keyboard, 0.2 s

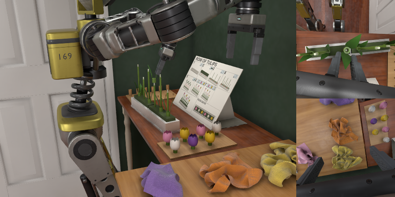R 265 154 837, -8 100 -3, -29 0 96, 110. L 36 301 1343, -39 92 -3, -9 0 100, 23. Base. Camera 546, -1 31 95, 100 4 0

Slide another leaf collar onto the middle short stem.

L> f2 x23
